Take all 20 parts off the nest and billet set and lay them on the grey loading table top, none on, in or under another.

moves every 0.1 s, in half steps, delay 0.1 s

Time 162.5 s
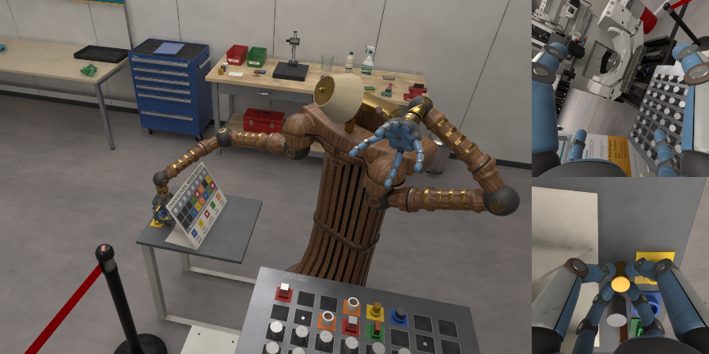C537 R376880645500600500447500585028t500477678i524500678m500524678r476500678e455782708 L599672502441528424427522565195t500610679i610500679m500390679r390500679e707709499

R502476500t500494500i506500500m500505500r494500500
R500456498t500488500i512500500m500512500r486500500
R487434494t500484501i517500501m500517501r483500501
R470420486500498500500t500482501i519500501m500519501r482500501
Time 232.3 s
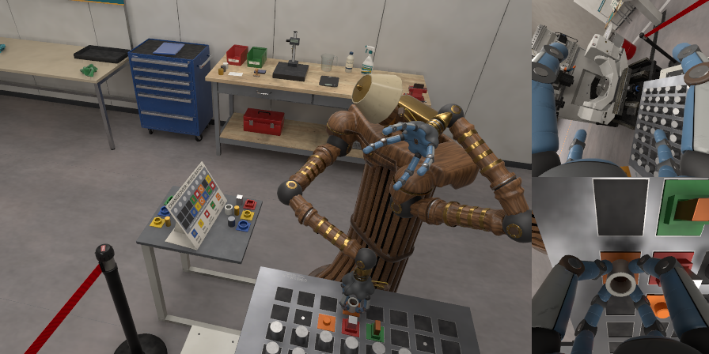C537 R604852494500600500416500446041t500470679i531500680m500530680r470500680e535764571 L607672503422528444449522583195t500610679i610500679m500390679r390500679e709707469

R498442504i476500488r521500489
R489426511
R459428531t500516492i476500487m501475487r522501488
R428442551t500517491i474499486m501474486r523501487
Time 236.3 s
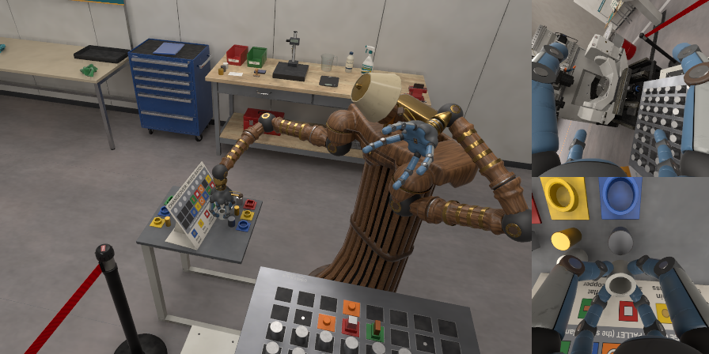C537 R452873652501600500416501446038t500471678i529500679m500529679r472500678e513770729 L606672503422528444449522583195t500610679i610500679m500390679r390500679e709708468

R502540498
R502528500
R502514500
hold
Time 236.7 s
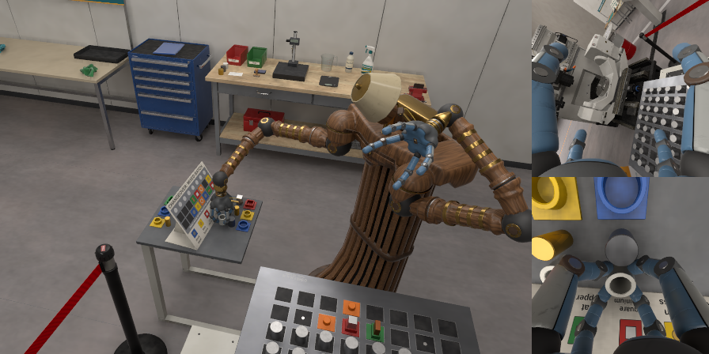C537 R452883652501600500416501446038t500471678i529500679m500529679r472500678e513775728 L606672503422528444449522583195t500610679i610500679m500390679r390500679e709708468

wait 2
R502502500t500511495i483500492m501484492r515500493
R502504500t500501500i499500500m500499500r501500500
R502502500t500499500i501500500m500501500r499500500
Rt500499500i501500500m500501500r499500500
R502500500t500498499i501500499m500501499r499500499
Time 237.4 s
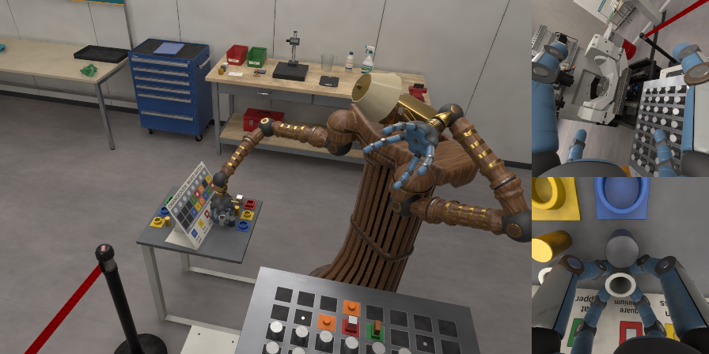C537 R452883652500600500416500446042t500469679i531500680m500531679r470500679e513776727 L607672503422528444449522583195t500610679i610500679m500390679r390500679e709708468

R502494500t500498499i502500499m500502499r498500499
R502476500t500491500i509500500m500509500r491500500
R504456500t500487500i514500500m500514500r486500500
R507430493t500484500i517500500m500517500r483500500e501470508
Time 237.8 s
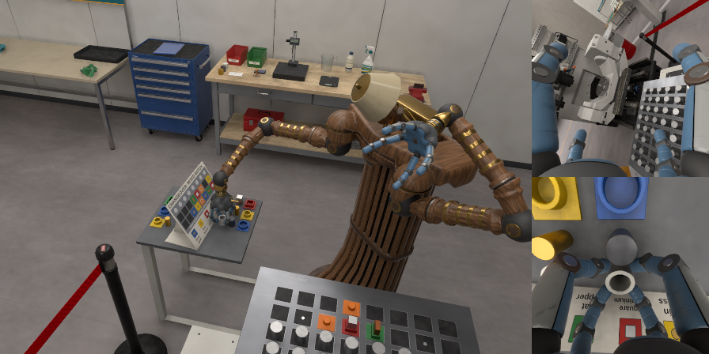C537 R452880652500600500416500446053t500463679i536500679m500536679r464500678e513774728 L606672503422528444449522583195t500610679i610500679m500390679r390500679e709708468

R511414478t500483500i517500500m500518500r482500500
R524418447500502500500t500483500i517500500m500518500r482500500
R540430413500506500500t500487500i514500500m500514500r486500500
R548446395500506498500t500493500
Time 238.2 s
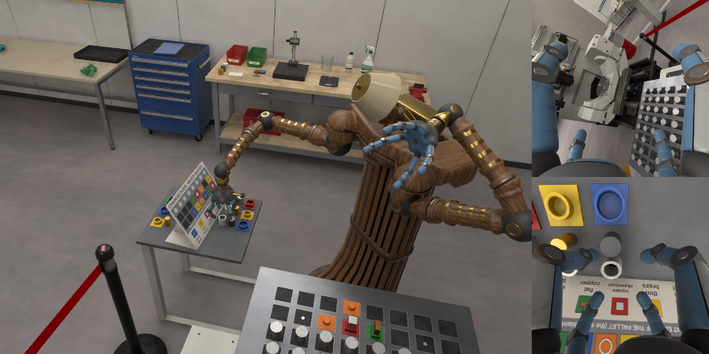C537 R456863643500600500415499448097t500441679i557500679m500557679r443500678e512766728 L607672503422528444449522583195t500610679i610500679m500390679r390500679e709708468

R551454391500506498500i504500500
R551456391500506498500
R551456391500504500500e459488428
R551456391500504500500e460490422
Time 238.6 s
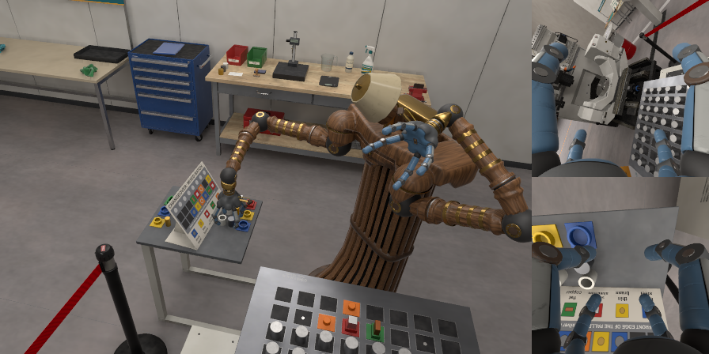C537 R466853620500600500412500452106t500437679i563500679m500563679r437500678e504760716 L606672503422528444449522583195t500610679i610500679m500390679r390500679e709708468

R553456391500506498500e462488418
R553458393500506498500e466486416
R558464394498506500500e469492411
R562466396498506500500
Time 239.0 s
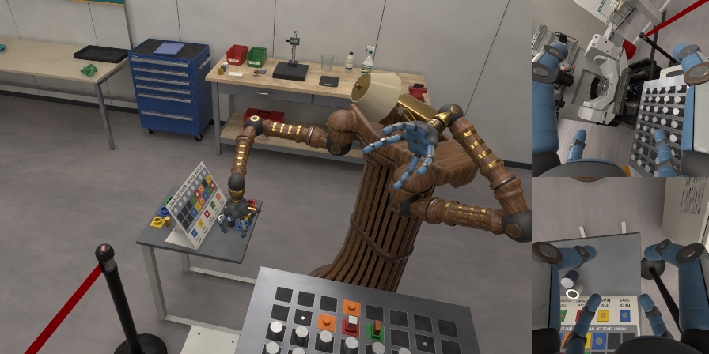C537 R478844596500600501410500456106t500437679i563500679m500563679r437500678e496757699 L607672503422528444449522583195t500610679i610500679m500390679r390500679e709708468

R568468399498506500500
R575472402500506500500
R579476406500504500500
R583480407498504498500
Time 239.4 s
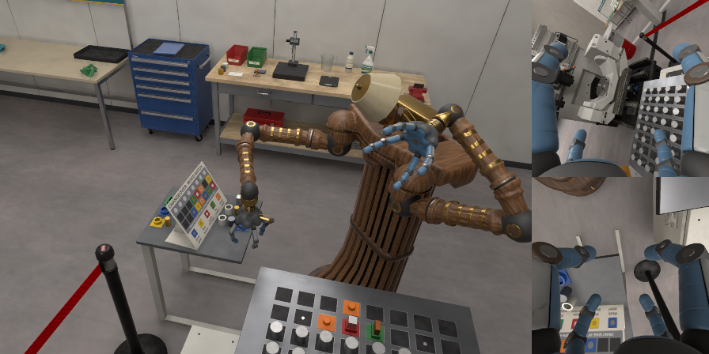C537 R493838573500600501408500460106t500437679i563500679m500563679r437500678e491754679 L607672503422528444449522583195t500610679i610500679m500390679r390500679e709708468

R588482409498506498500
R590486412498506500500
R593488416498506500500e504508399
R593490418498506498500
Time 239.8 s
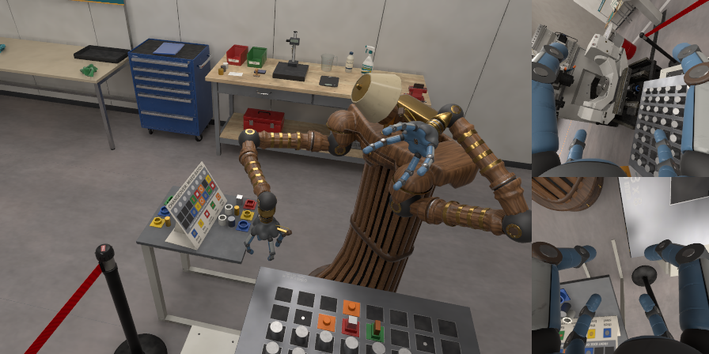C537 R512834553499600500406500465106t500437679i563500679m500563679r437500678e490752656 L607672502422528444449522583195t500610679i610500679m500390679r390500679e709708468

R595492420500506498500
R597494422500506500500
R599496423498506500500
R602496425498504500500
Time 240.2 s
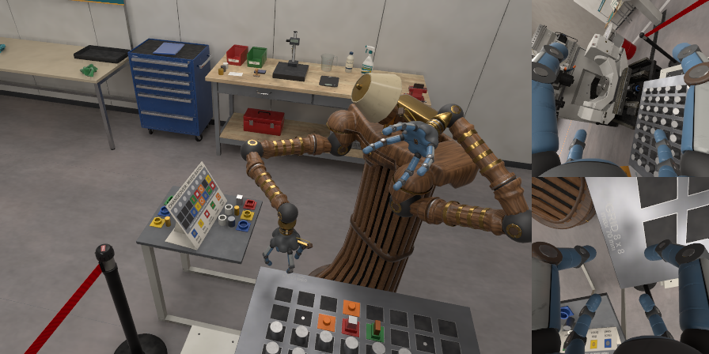C537 R533833535500600501405500470106t500437679i563500679m500563679r437500678e493753633 L607672502422528444449522583195t500610679i610500679m500390679r390500679e709708469

R602496427498504500500
R600498427498506500500
R600498425498506498500
R602498425498506498500
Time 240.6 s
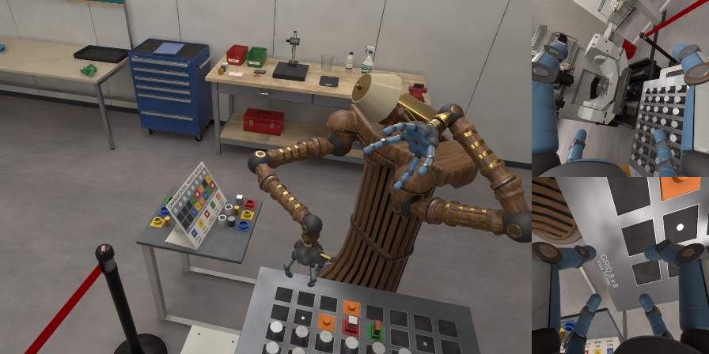C537 R556833518500600501404500474106t500437679i563500679m500563679r437500678e502753609 L607672503422528444449522583195t500610679i610500679m500390679r390500679e709707469

R602496425498506500500
R602496427498506500500
R600498427496504500500
R600498425496504500500
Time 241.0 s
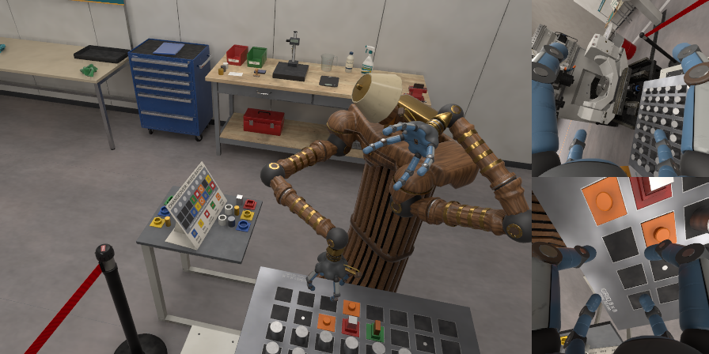C537 R578833501500600501402500478106t500437679i563500679m500563679r437500678e517753588 L607672502422528444449522583195t500610679i610500679m500390679r390500679e709707469

R600496425498506500500
R600496425498506500500e597512422
R600498425496506500500e602514427
R596502428496506500500
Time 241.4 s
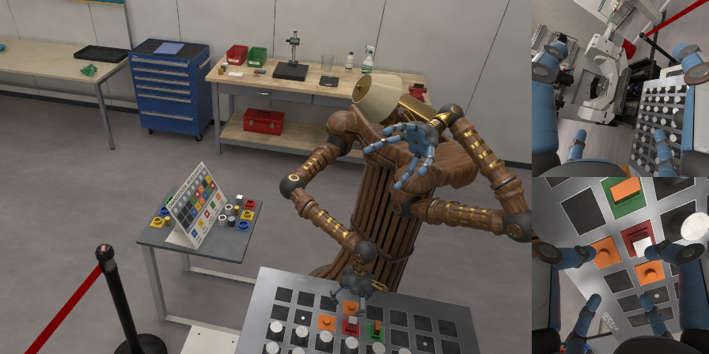C537 R603833482500600501401500483106t500437679i563500679m500563679r437500678e542756566 L607673502422528444449522583195t500610679i610500679m500390679r390500679e709707469

R589506433
R576518446
R559524459
R535528474
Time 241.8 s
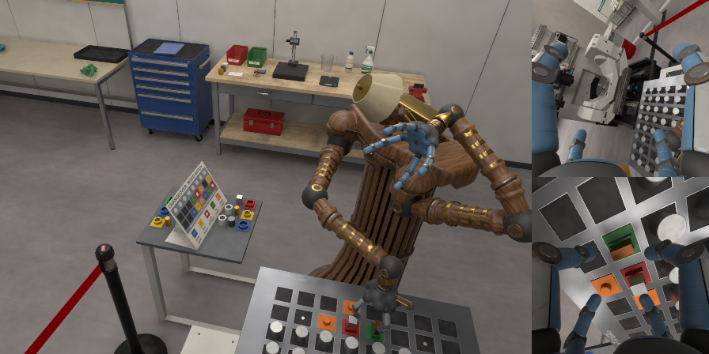C537 R619835470500600502401500485106t500437679i563500679m500563679r437500678e559757557 L607672502422528444449522583195t500610679i610500679m500390679r390500679e709707469

R514526486
R504518498
R500504502498502498500
hold
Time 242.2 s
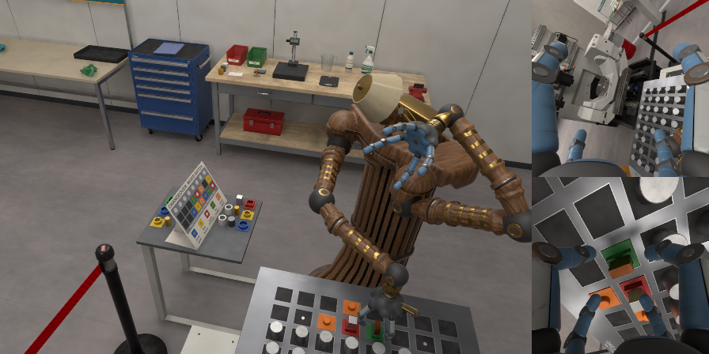C537 R623840467500600501401500485106t500437679i563500679m500563679r437500678e567760554 L607672503422528444449522583195t500610679i610500679m500390679r390500679e709707469

hold
R500520500t500503500i497500500m500497500r502500500
R500542500t500508500i491500500m500492500r508500500
R500554502t500512500i488500500m500488500r511500500
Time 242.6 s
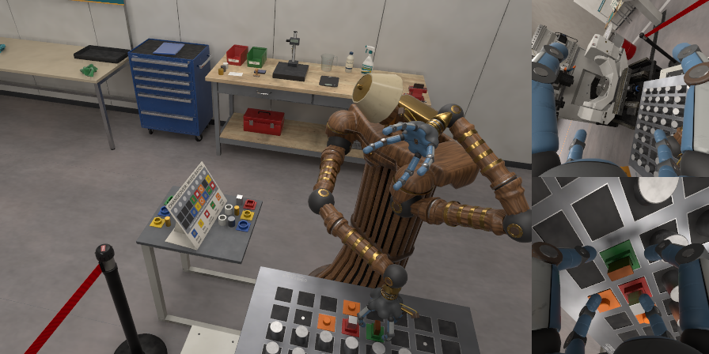C537 R622843466500600500401500486103t500439679i562500679m500562679r438500678e566761554 L607672503422528444449522583195t500610679i610500679m500390679r390500679e709707469

R500554502t500512500i488500500m500488500r511500500
R500544502t500512500i488500500m500488500r511500500
R500532502t500512500i488500500m500488500r511500500
R500516502t500512500i488501500m500488500r511500500
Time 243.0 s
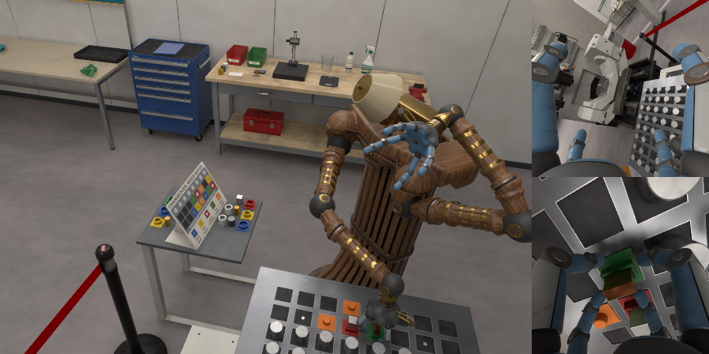C537 R622854466500600500401500486073t500454679i546499679m500547679r452500678e568767554 L607672502422528444449522583195t500610679i610500679m500390679r390500679e709707469

Rt500512500i487501500m500488500r511500500
Rt500512500i487500500m500488500r511500500
Rt500512500i500500499m500488500r499500500
Rt500512500m500487500
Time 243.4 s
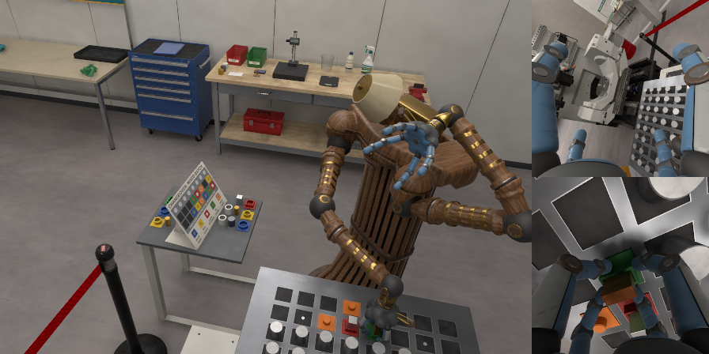C537 R622855466500600500401500486043t500470679i537500681m500533679r460499680e568769554 L607672503422528444449522583195t500610679i610500679m500390679r390500679e709707469

Rt500504500i500500498m500487500
R500500504t500504497i487499496m500495496r510500497
Rt500511492i475499491m501485489r522500492
Rt500520488i467500485m501476483r531501487
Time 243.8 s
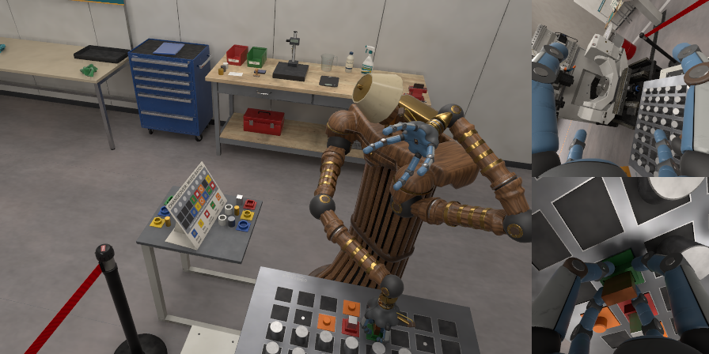C537 R623855466500600500401500486032t500474679i537500679m499525679r460499679e568769554 L607672503422528444449522583195t500610679i610500679m500390679r390500679e709707469

R500496504t500521488i466499483m501474484r532501485
R500482504t500520489m502475485
R498464504
R498436504t500519489
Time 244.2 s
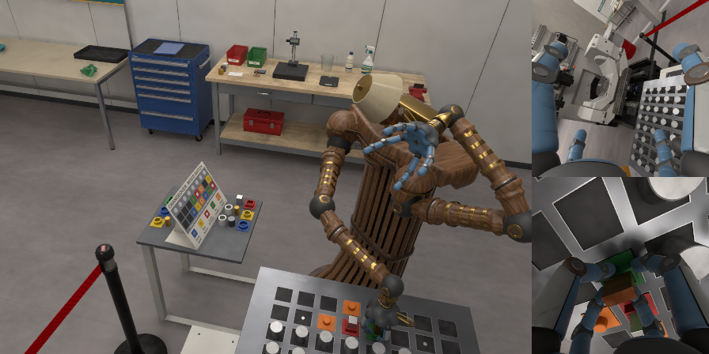C537 R623854466500600500401500486029t500476678i536499679m500524677r462502678e568768554 L607673502422528444449522583195t500610679i610500679m500390679r390500679e709707469

R497418506i467502484r530496485
R475410525
R443418545i467504484m499475485r530494486
R417444564
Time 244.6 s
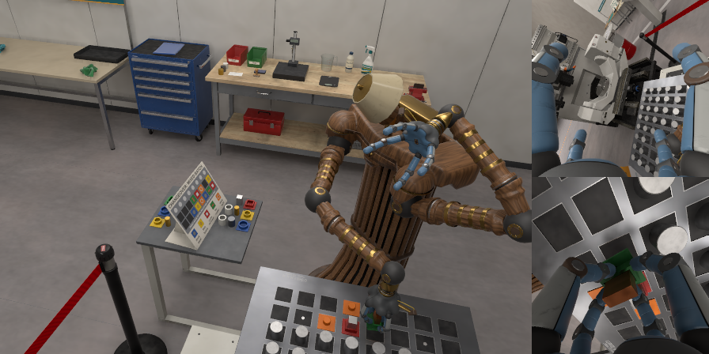C537 R618838469500600499401500486029t500476678i536498679m502524677r462503678e563760556 L607672502422528444449522583195t500610679i610500679m500390679r390500679e709707469

R406472576502502500500i466504483r530493486
R401488579
R403494580502502500500
R403496580502502500500e410504569
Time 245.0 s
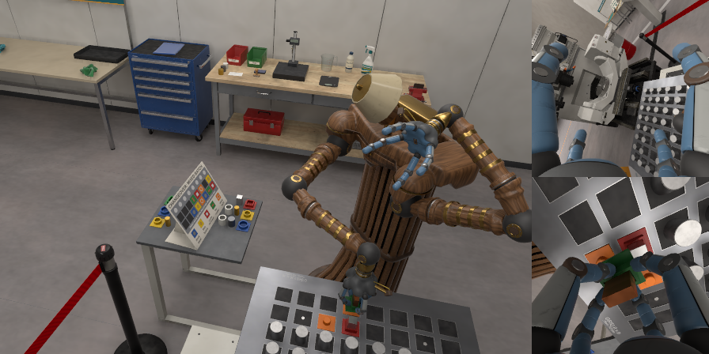C537 R598832485500600499401500487029t500476678i535499679m501524677r462502678e539754568 L606672503422528445449522583195t500610679i610500679m500390679r390500679e709707469

R403498578
R401498579502502500500i467504484r531494485
R401498581
R401498581504502500500
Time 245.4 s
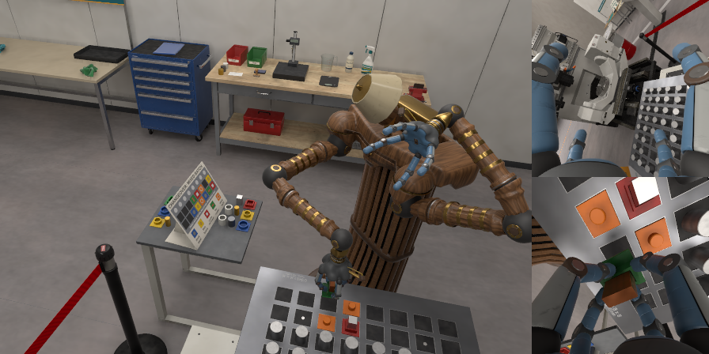C537 R576833501500600499401500488029t500476678i535499679m500524677r462501678e519754585 L607672502422528445449522583195t500610679i610500679m500390679r390500679e709707469

R401498581
R403496578502502500500
R403496578
R403498580502502500500i467505483r531494484
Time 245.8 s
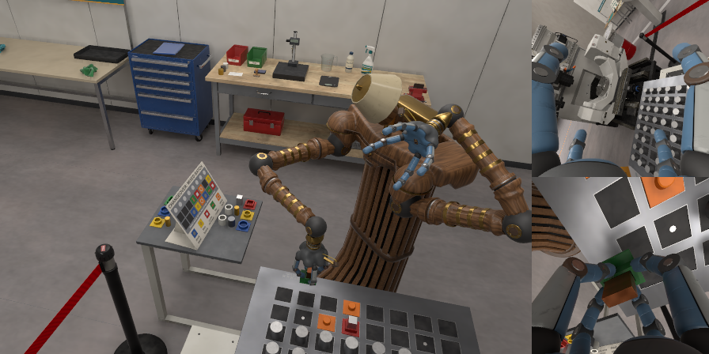C537 R555833518500600499401500489029t500476678i535500679m500524677r462500678e504753606 L607672503422528445449522583195t500610679i610500679m500390679r390500679e709708469

R403498580502504500500
R403498580
R403498580
R405500582502502502500i467503483m503475485r532496484e477508595
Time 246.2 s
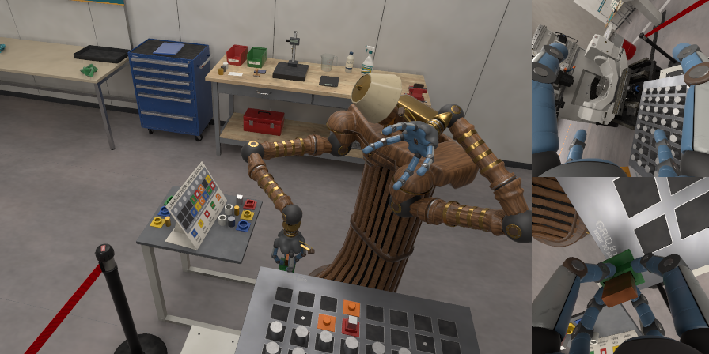C537 R533833535501600499400501491029t500476678i535501679m499525677r462499678e494753629 L607672503422528445449522583195t500610679i610500679m500390679r390500679e709708469

R407502582e482508599
R412506585500502500500e488502600
R412508587
R414510589
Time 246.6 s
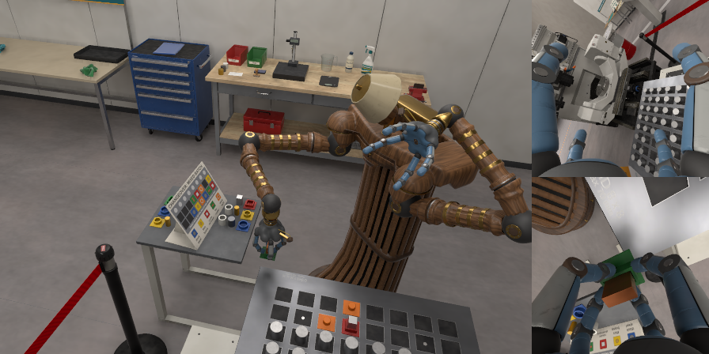C537 R512835553501600499400501492029t500476678i535501679m500525677r462499678e490754652 L607673503422528445449522583195t500610679i610500679m500390679r390500679e709708469

R419516593502502502500
R423522596
R429524597500502500500
R438530600500502500500
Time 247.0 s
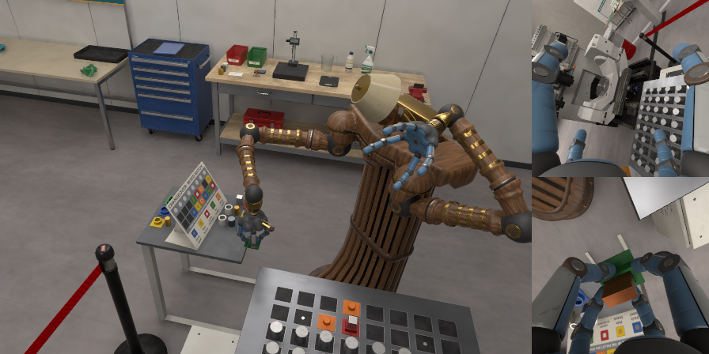C537 R494840573500600500400500493029t500476678i535501679m500525677r462499678e490755674 L607672503422528445449522583195t500610679i610500679m500390679r390500679e709708469

R446538605
R458546606500502502500t501518490m503476485r532498484
R469552607e529530587 Le498496500
R472556604500502502500
